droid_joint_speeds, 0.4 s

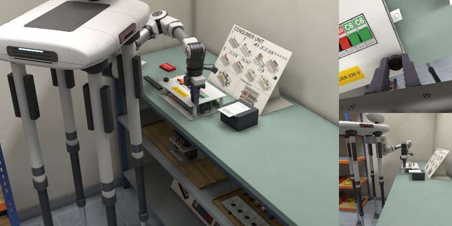R joints 11 102 83 130 76 87 -93, 317 -350 92, 0 0 -100, -75 -66 0, 23. Torso joints 612. Base. Camera -1425 -893 1077, 81 31 -50, 34 -94 -3

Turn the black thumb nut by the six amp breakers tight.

[0.03, -0.19, -0.08, 0.00, 0.10, 0.19, 2.08, 0.87, 0.001, 0.000, 0.000, 0.000]
